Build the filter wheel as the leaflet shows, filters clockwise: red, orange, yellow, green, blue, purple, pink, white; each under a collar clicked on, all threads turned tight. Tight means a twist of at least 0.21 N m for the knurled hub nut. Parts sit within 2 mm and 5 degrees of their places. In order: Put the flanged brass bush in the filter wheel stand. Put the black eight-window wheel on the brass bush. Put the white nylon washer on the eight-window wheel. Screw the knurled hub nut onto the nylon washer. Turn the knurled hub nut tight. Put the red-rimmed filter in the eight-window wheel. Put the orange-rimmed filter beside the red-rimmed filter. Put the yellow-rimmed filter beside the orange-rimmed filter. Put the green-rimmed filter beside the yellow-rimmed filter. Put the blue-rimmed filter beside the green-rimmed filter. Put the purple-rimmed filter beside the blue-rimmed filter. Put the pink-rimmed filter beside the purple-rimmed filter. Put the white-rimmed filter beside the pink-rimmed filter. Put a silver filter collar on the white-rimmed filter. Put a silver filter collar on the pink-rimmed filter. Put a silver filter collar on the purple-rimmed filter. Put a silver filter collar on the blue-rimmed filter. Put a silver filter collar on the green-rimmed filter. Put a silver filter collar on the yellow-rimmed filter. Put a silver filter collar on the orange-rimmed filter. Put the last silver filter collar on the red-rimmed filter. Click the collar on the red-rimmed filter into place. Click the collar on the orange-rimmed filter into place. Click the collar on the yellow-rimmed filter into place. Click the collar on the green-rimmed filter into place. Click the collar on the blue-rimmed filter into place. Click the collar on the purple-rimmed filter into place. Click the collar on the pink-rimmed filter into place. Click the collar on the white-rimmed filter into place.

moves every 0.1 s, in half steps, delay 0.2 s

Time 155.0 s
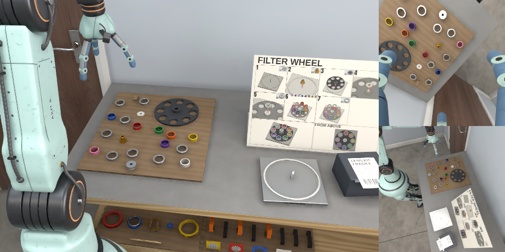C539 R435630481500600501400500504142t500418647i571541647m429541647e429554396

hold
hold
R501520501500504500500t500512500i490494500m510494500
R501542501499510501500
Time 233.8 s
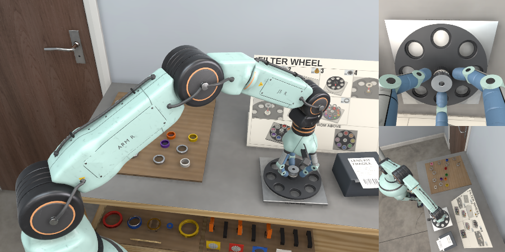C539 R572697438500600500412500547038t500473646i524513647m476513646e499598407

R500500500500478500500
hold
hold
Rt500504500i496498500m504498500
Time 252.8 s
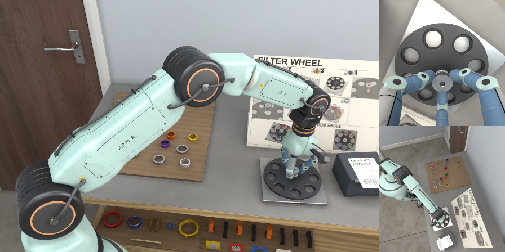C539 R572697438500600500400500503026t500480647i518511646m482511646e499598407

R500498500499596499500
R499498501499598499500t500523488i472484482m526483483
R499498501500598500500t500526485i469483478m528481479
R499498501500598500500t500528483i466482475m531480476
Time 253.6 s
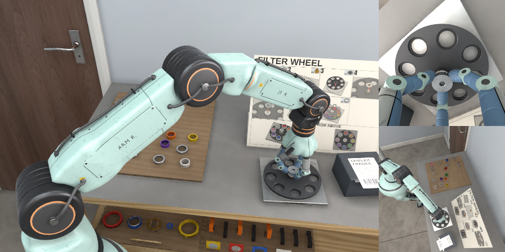C539 R572697438500600500477500597025t500480646i518510646m483511646e499598407

R499498501500598500500
R499498501500598500500
R501498501500596500500
R501498501500596500500
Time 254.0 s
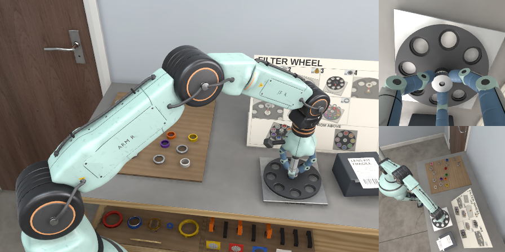C539 R572697438500600500548500588025t500480646i518510646m483511646e499598407

R500498503500596500500
R501498501500592500500
R501498501500568500500m531479476
R501498501500542500500
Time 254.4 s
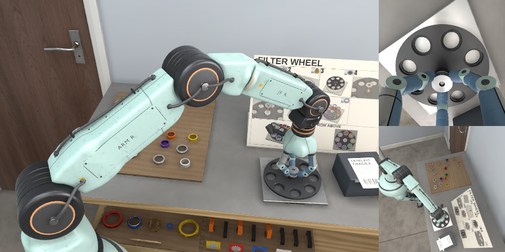C539 R572697438500600500594500534025t500480646i518510646m483511646e499598407

R501498501500528500500
R500498500500526500500
R500498500500526500500
R501498501500526500500t500526485i470483479m528480479
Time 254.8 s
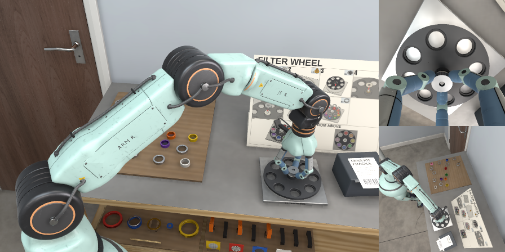C539 R572697438500600500600500502025t500480646i518510646m482511646e499598407

R501498501500526500500t500520490i476487486m522484486
R500498500500526500500t500522489i475486485m524483484
R500498500500526500500t500525486i472484481m527482480
R500498500500526500500t500524487i473484482m526482481
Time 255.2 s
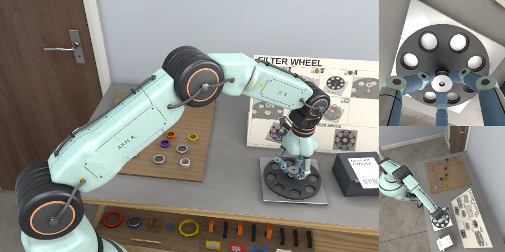C539 R572697438500600500598500482025t500480646i518510646m482510646e499598407

R500498500500526500500t500521489i476487485m523484485
R500498500500526500500
R500498500500526500500
R500498500499526499500
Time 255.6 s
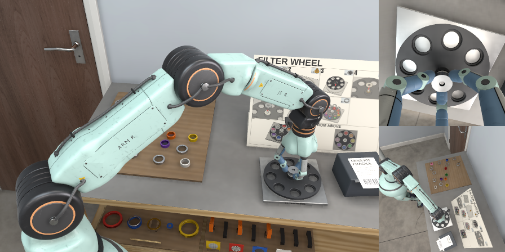C539 R572697438500600500593500463025t500480646i518510646m482510646e499598407

R500498500499526499500
R500498500500526500500
R501498501500526500500t500523488i472485483m525482482
R501498501500526500500t500526485i469485479m528480479
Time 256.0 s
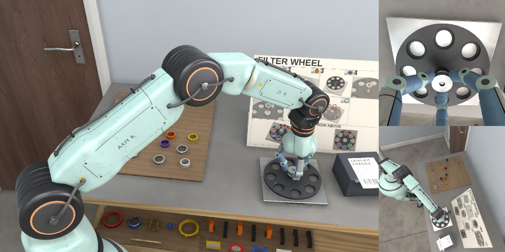C539 R572697438500600500584500445025t500480646i519509646m482511646e499598408

R501498501500528500500t500528483i465485476m530478476
R501498501500526500500m529477476
R501498501500520500500i463487476
R501498501500514500500i462488476m526474477
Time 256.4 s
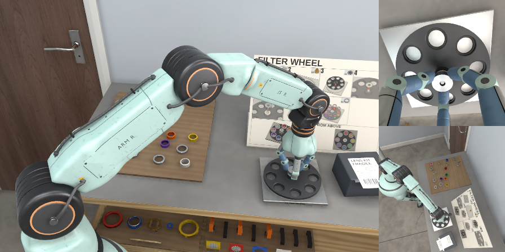C539 R571697438500600500571500430025t500480646i521506646m485513646e499598407

R504498502500510500500t500527484i462490476m525473476
R500500500500498500500
Ri461491475m525472476
R500500500500500500500
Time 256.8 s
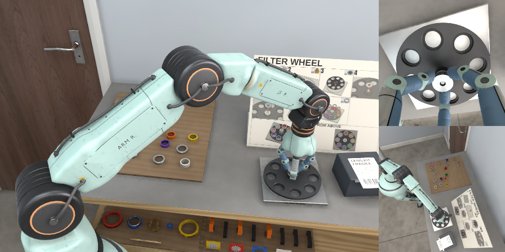C539 R571697438500600500566500425025t500480646i521506646m486514645e499598408

Rt501527484i461492475m524471476
hold
Rt501522488i466492481m522476481
Rt500509496i487496495m509491495
Rt500499500i501500500m499500500
Rt500497500i502501500m497501500
Rt500496500i503503500m496502500
Rt500494500i503506500m493501500
Ri502507500m493500501
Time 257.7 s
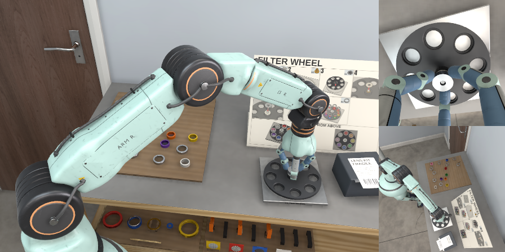C539 R571697438500600500567500426029t500478646i524506646m484515646e499598407

R500500500i500505500m495499501
R500500500500496500500
R500500500500458500500i499501500m499499500
R500500500500416500500
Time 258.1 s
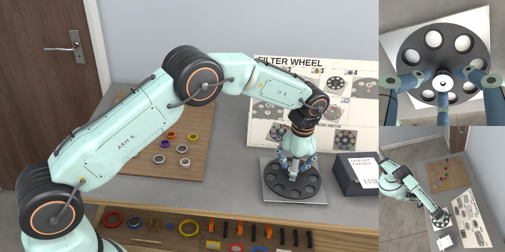C539 R571697438500600500567500426040t500472646i526513646m477515646e499598407

R500500500501398501500
R500498500501398501500
R500488500500434500500
R499476501500474500500
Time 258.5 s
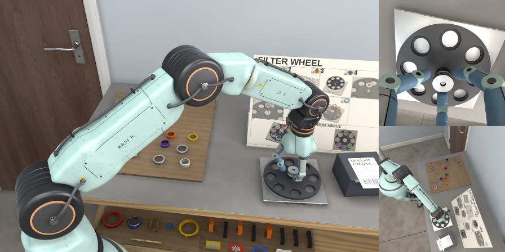C539 R571697438500600500595500469040t500472646i525514646m476514646e499598407

R483470508
R464470520500498500500
R438480533500486500500
R418492544500474500500
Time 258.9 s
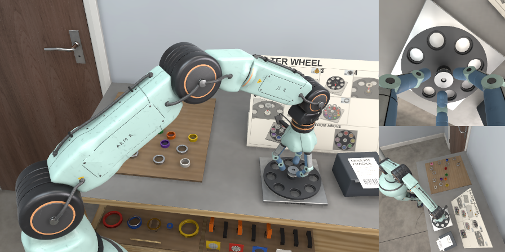C539 R570693439500600500600500498040t500472646i525514646m476514646e497595407

R409496546500466500500
R411498545499464501500
R409500546500464503500
R409500546501464501500
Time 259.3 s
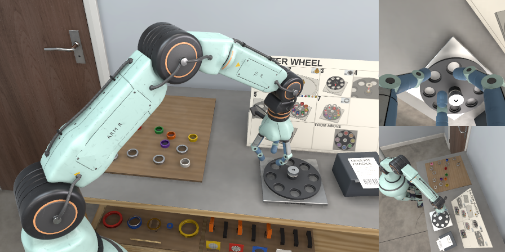C539 R554690448500600500599500515040t500472646i525514646m476514646e487585411

R411500545500464500500
R409500546499464501500
R411500548500466503500
R409500546501464501500
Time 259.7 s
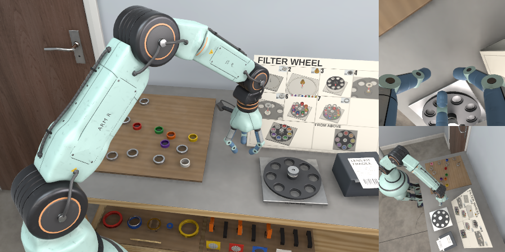C539 R534691458501600500591500542040t500472646i525514646m476514646e476579416

R409498546501464501500
R411498545501464501500
R411500545499464501500
R411500545499466501500
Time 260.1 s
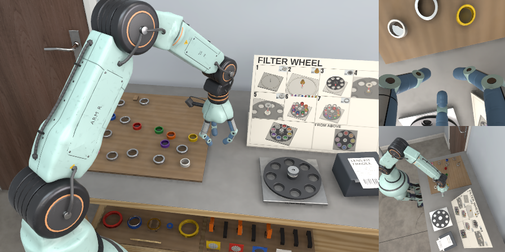C539 R514690469500600500576500565040t500472646i525514646m476514646e466575419

R412500546501466501500
R411500548501464501500
R411500545501464501500
R411500545501464501500
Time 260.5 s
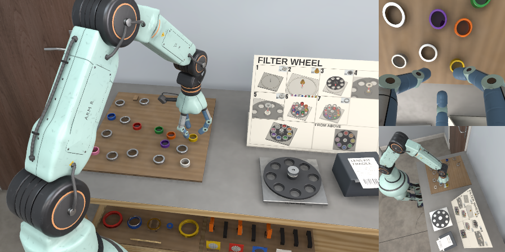C539 R495690479500600500556500583040t500472646i525514646m476514646e456573423

R409500546500464503500
R412500546499466501500
R411502548500464500500
R411504545501464501500
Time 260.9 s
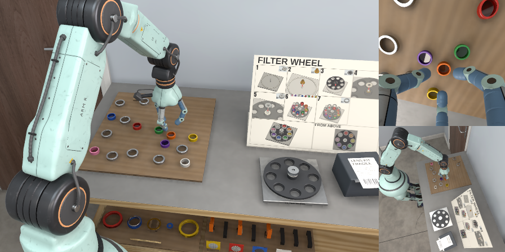C539 R475690489500600500532500595040t500472646i525514646m476514646e448574427

R421506541501466501500
R432510536501464501500
R451510527501464501500
R467508517501466501500
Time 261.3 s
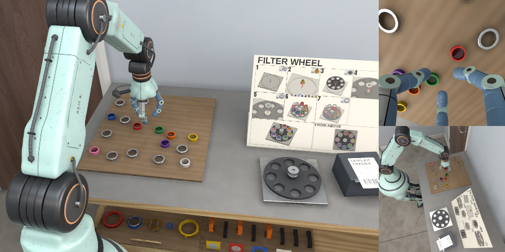C539 R456691499500600499505501600040t500472646i525514646m476514646e440576432

R483502508501478501500
hold
R500500500
hold
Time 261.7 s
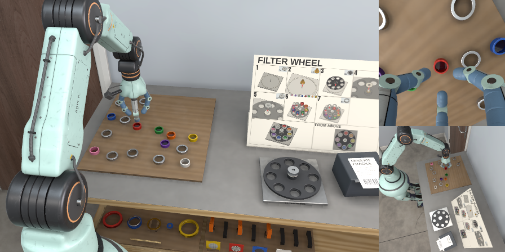C539 R448693503500600500482500598040t500472646i525514646m476514646e437578434

hold
hold
hold
R500502500
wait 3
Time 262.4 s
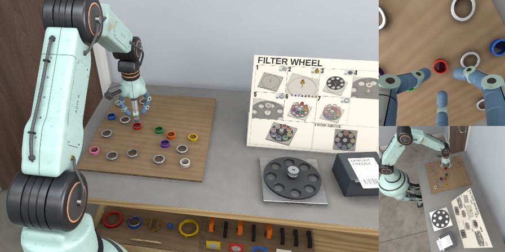C539 R448693504500600500482500598040t500472646i525514646m476514646e437578434

R500512497
R497526494500498500500
R497532494
R497530497
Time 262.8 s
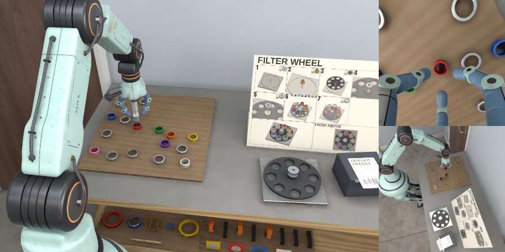C539 R448695503500600500482500598040t500472646i525514646m476514646e437579435

R499530499
R499530499
R501518499
R500504500
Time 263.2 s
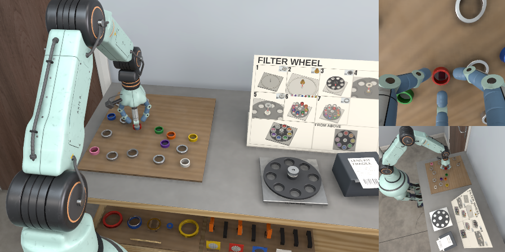C539 R447702503500600500481500598040t500472646i525514646m476514646e437581437

R500500500
hold
Rt500504500i496498500m504497500
hold
Rt500504500i496498500
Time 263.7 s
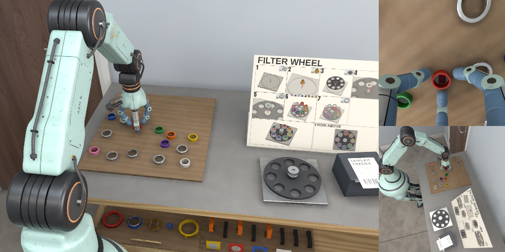C539 R447703502500600500481500598040t500472646i525514646m476514646e437582438

Rt500504500i496498500m504498500
Rt500504500i496498500m504498500
Rt500504500i496498500m504498500
Rt500501499i498499499m502499499
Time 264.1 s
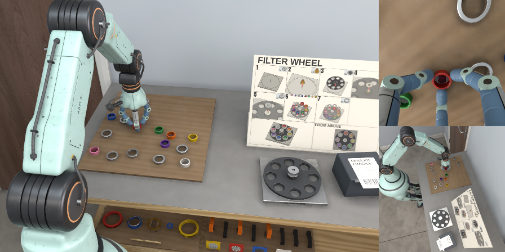C539 R447703502500600500481500598029t500477646i520511646m481511647e437582438

Rt500504498i494497497m506496497
Rt500508497i490494495m510494495
Rt500509497i490494495m511494495
hold
hold
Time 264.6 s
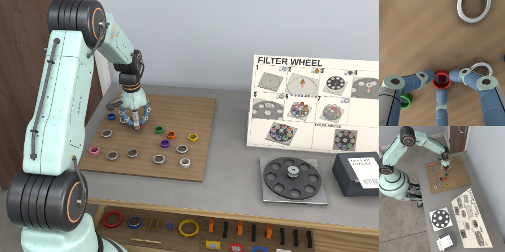C539 R447703502500600500481500598027t500478646i519511646m482510646e437582438

R500498500m510494495
R500492500
R500482500
R501466499
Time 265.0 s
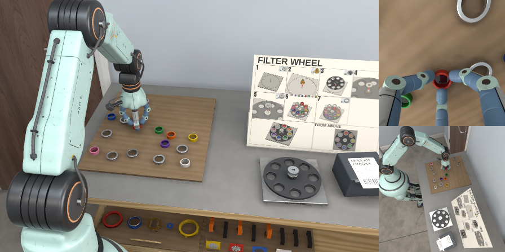C539 R447703502500600500481500598026t500479646i518511646m482510646e437582438

R510450496
R540452484
R569462474
R587478468499498501500
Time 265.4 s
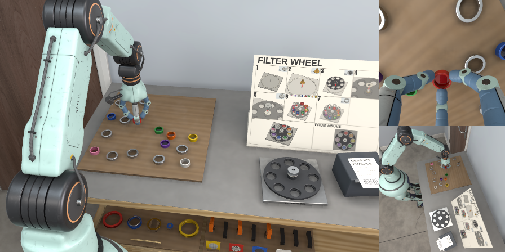C539 R449694502500600500481499598026t500479646i518511646m482510646e437579435

R593494465
R596500465499498499500
R595500464
R595500464
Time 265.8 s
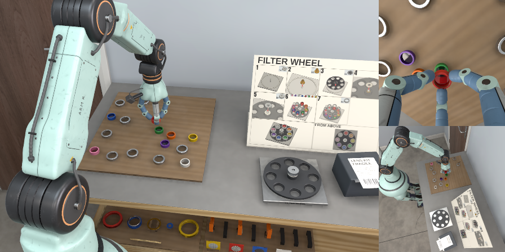C539 R469691494499600500480500598026t500479646i518511646m482510646e445575430

R598500464500498500500
R596500465
R596500465
R595500464499498499500
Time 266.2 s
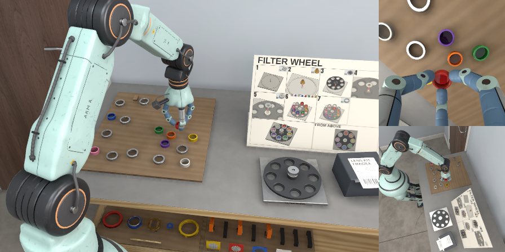C539 R490690486499600500478500598026t500479646i518511646m482510646e454575427

R593500465
R596500465
R596502465501498499500
R595500464
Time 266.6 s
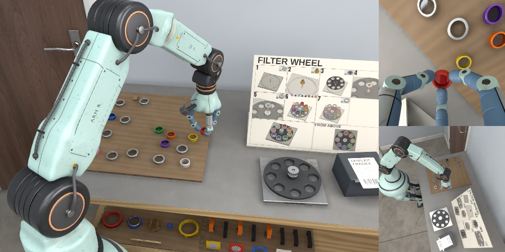C539 R510690478499600499477500597026t500479646i518511646m482510646e463578424

R595500464
R596500465499498499500
R595502467
R596502465
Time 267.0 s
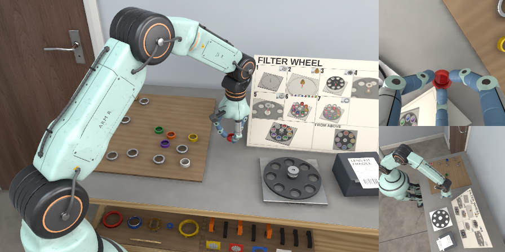C539 R532691470499600500476500597026t500479646i518511646m482510646e474582421

R598500464
R595500464501498499500
R593500465
R583500469
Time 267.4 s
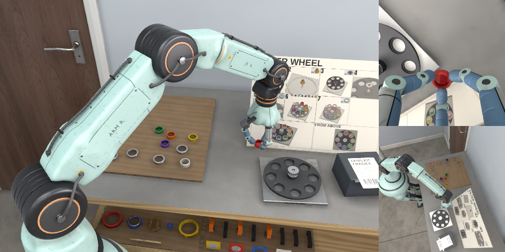C539 R553691462499600500475500597026t500479646i518511646m482510646e486590418

R572500474499498499500
R552500482
R534502487
R517500492
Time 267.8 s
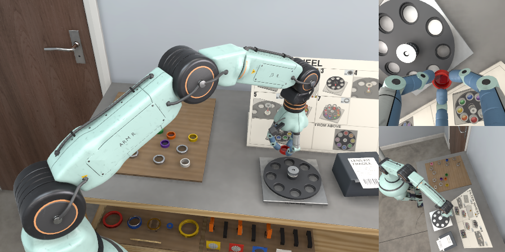C539 R570691455499600499474500596026t500479646i518511646m482510646e497601415

R504500499
hold
hold
hold
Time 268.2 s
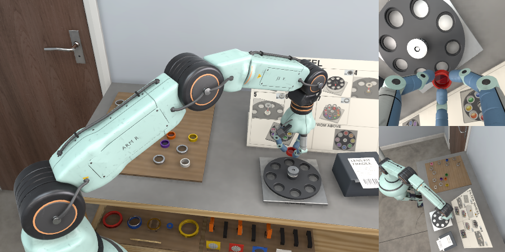C539 R573691454500600499474500596026t500479646i518511646m482510646e499605414

R501512501
R501526501
R501538501
R500542500
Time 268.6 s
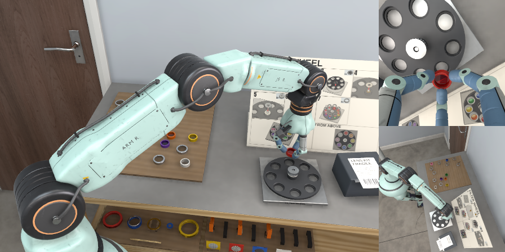C539 R573692454500600499474501596026t500479646i518511646m482510646e500606414

R500532500501498499500
R499522499
hold
hold
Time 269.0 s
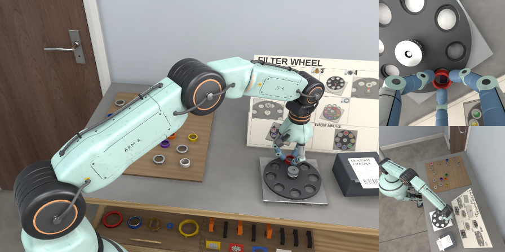C539 R573700454500600500473500596026t500479646i518511646m482510646e501609415

hold
Rt500504498i496497498m505497498
Rt500501500i499500500m501500500
Rt500498500i502501500m498501500
Rt500496500i503502500m496502500
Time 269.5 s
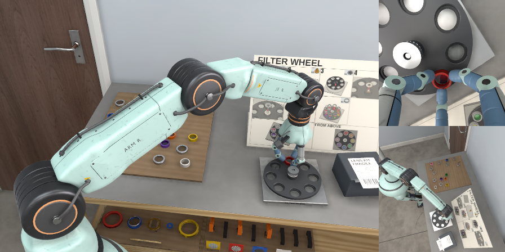C539 R573701454500600500473500596026t500479646i519510646m482510646e501609415

Rt500494500i505503500m495503500
hold
hold
hold
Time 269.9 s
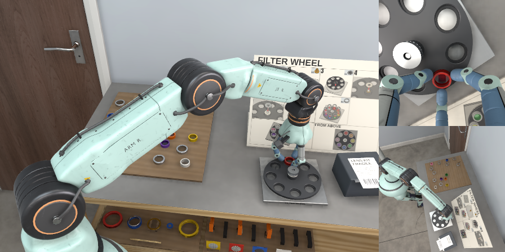C539 R573701454500600500473500596034t500475647i522512646m479512646e501609415

R500492500
R500474500
R493460504
R480454508
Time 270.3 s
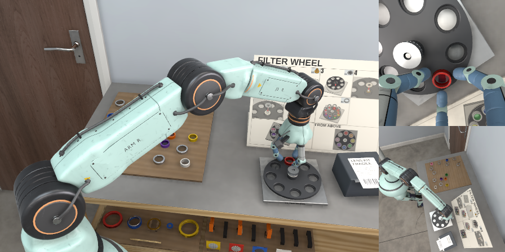C539 R573700454500600500473500596040t500472647i525514646m476514647e501609415

R454462518499498501500
R423480528499494501500
R401492535500492500500
R397498536500490500500
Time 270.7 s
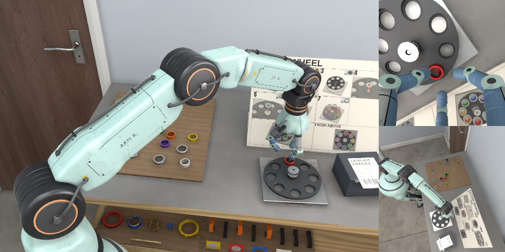C539 R568692456500600500472500596040t500472647i525514646m476514647e496601415

R397500536500490503500
R397500536500490503500
R400500536500490500500
R397500536500490500500
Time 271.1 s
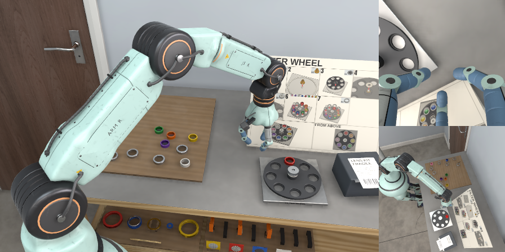C539 R546691464500600500466500594040t500472647i525514646m476514647e483588419

R397498536499490501500
R400498536500490503500
R398500537500490503500
R395500537500490500500
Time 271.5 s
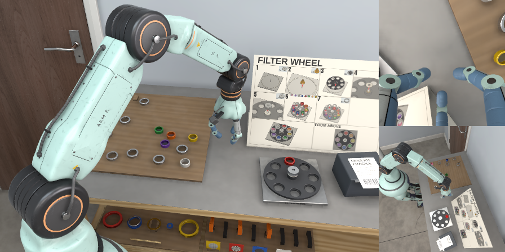C539 R524691472501600500459501591040t500472647i525514646m476514647e471580422

R397500536500490500500
R397502536500490503500
R402506536500490503500
R413510532500490500500
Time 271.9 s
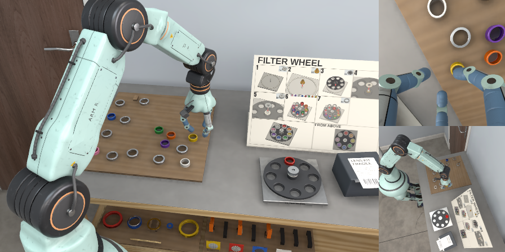C539 R501691481501600500452501588040t500472647i525514646m476514647e460576424

R428510526500490500500
R453508517501490501500
R473506509501492501500
hold
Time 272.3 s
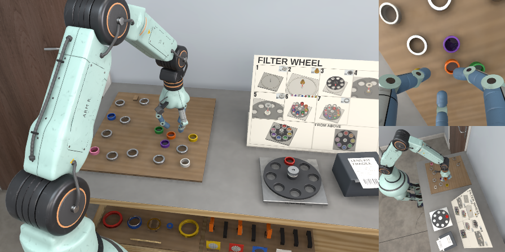C539 R482692488501600500445501584040t500472647i525514646m476514647e451575427

hold
hold
R499526501
R496550501
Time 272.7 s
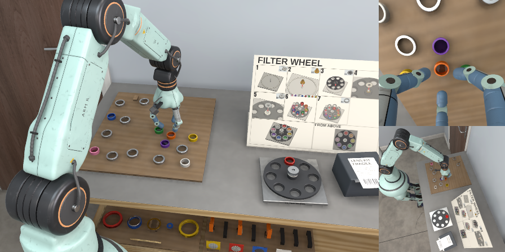C539 R479693489500600500442500582040t500472647i525514646m476514647e450575428

R497550500
R500534500
R500518500
R500506500500500500500
